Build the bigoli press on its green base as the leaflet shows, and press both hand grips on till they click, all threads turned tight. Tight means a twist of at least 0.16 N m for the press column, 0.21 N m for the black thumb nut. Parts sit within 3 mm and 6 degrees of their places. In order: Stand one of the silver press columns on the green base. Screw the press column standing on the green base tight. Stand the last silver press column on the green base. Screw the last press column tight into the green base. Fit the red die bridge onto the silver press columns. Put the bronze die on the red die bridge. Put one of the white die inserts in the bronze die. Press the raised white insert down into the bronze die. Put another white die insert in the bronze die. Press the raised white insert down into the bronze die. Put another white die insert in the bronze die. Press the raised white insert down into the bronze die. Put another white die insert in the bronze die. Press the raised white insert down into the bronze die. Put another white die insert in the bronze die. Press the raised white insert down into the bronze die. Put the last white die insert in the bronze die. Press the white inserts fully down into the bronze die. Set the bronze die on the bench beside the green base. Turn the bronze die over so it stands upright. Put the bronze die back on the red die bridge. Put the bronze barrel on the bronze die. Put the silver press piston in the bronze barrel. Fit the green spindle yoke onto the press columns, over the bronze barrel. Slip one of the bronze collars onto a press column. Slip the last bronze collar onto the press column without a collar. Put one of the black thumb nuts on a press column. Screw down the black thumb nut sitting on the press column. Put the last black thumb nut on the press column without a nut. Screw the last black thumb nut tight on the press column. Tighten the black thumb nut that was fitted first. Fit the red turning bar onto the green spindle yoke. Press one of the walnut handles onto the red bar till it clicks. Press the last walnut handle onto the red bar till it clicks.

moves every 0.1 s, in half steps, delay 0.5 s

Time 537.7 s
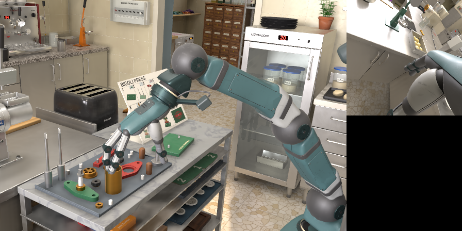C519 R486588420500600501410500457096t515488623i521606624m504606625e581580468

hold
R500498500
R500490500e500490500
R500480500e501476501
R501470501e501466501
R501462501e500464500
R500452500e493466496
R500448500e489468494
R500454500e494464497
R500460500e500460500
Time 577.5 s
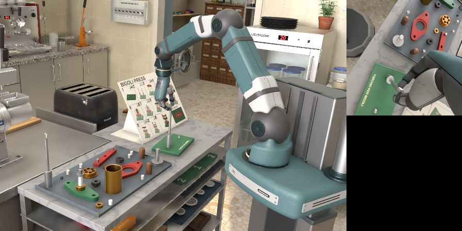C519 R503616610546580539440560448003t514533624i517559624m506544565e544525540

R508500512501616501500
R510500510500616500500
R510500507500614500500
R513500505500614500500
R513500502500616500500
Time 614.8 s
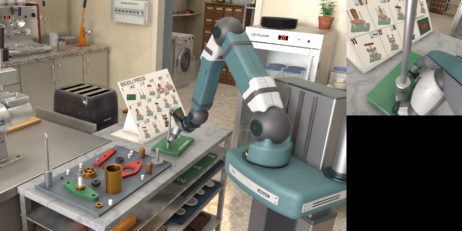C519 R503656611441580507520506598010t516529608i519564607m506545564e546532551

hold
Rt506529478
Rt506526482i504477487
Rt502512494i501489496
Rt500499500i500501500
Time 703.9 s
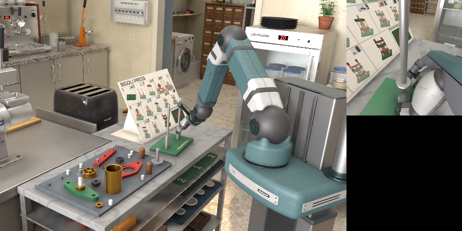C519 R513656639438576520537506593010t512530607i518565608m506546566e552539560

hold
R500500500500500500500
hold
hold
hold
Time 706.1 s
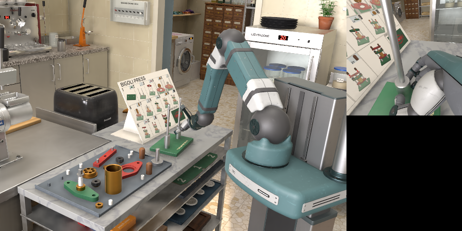C519 R513656640433569527541503591019t516524607i517571608m506543573e552542562

R500500500504478475500m500500501
R499498501505478473500
R499498501503484483500
R499498501502494493500
hold
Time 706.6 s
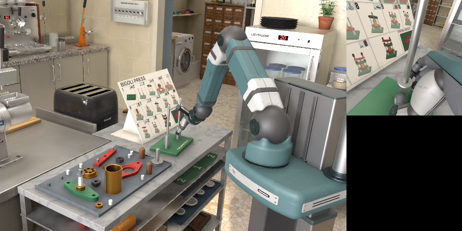C519 R514656639450585516521494598018t517524607i517570608m506543574e552539560

Rt500503500i500496500
R497498500t501505500i501495500
Ri501495500
Ri501495500
Rt500499500i500499500
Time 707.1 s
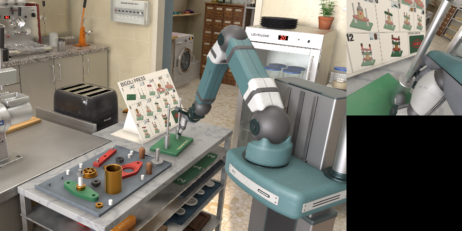C519 R514657639462592512507490599018t517524607i517570608m506543574e552539560

Rt500506497i501491496m500500498
Rt502518491i504481488m500500497
Rt503527484i506474481m500500497
Rm500500497
Rt504529484i507472481m500500497
Rm500500497
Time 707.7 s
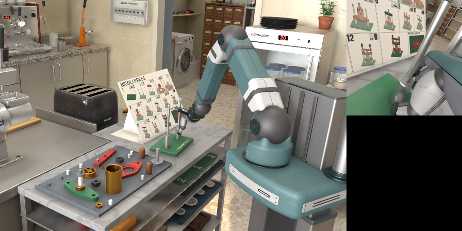C519 R514657639461591512507490599011t517528606i517565608m506544574e552538560

R500500503491506503500t504528483m500500497
R498500504481514507500
R500500503480518511500i507472480m500500497
R501502501483522514500
R501502499491524520500t506528481m500500497
R503502497499524523500
R503504497505524526500t509528481m500500497
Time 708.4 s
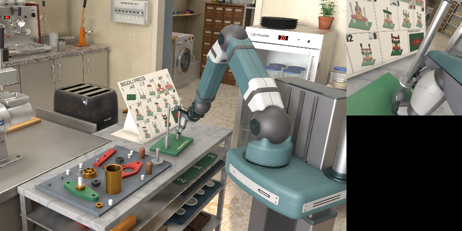C519 R514656639461591509510495599010t516529607i517565608m506544569e552538560

R504504496506524527500
R503504497509522527500
R503504497510520529500
R503504497512520530500
R503504497512518530500
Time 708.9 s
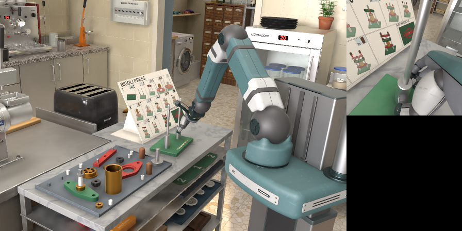C519 R514656639448585510529506596010t512529607i518565608m506545565e553538559

R504504499508512520500
hold
hold
R500500500500500500500
hold
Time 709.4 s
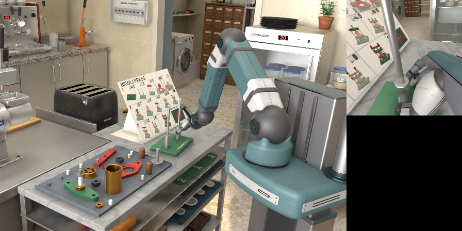C519 R514656639431567529543506590010t512530607i518565608m506545564e552541562

hold
Rt511527482m500501499
Rt511527483i506473481
Rt506514493i503485493
Rt500499500i500499500m500499501
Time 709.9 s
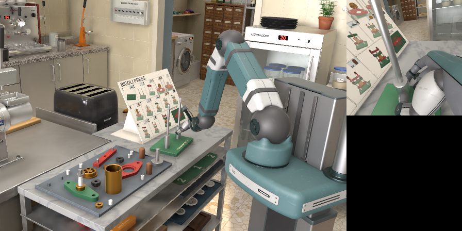C519 R514656639429562532545505589010t512530607i518565608m506545564e552543563

Rt499497500i499502500
Rt499495500i499505500
Rt501493500i499506499m500499503
Rt503495500m500500506
Rt504498500i499501499m500500506
Rm500500506
R499500501497496494500t502500500m500500505
R496500504495490483500
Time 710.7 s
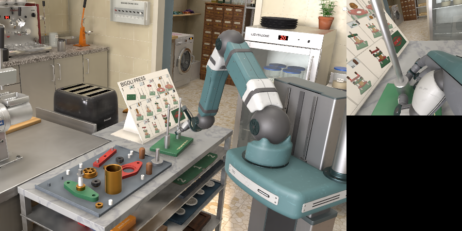C519 R513656639429562532545505589015t512527607i518569609m506544564e552543563

R494500503495484474500m500500502
R497498503498480472500t501500500
R499498501500480470500
R500498500501480472500
R499498501501478472500
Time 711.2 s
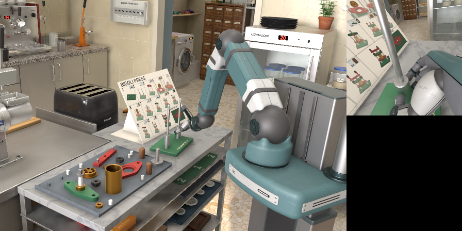C519 R513656639430565530544505590019t516523607i517571608m506544573e552543563

R499498501502478473500
R499498501504478475500m500500501
R497498503505476473500
R498498504503482480500
R498496504503492492500t501505500i501495500
